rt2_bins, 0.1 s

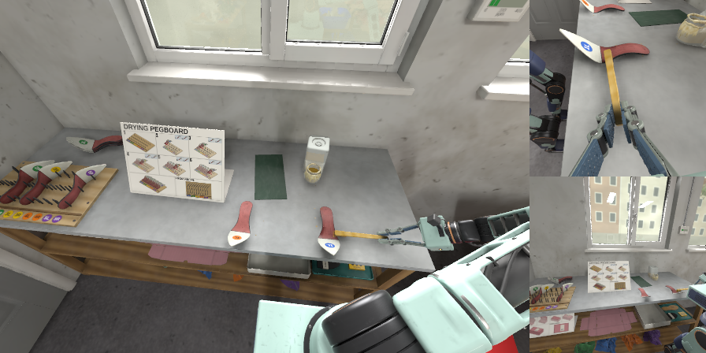R 388 -251 33, 16 73 -67, 97 1 25, 13. Base. Head 6 49. Camera -2 142 763, 66 7 -75, 10 -99 0

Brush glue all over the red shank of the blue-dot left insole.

0 128 135 128 128 128 128 238 128 128 128 128 128
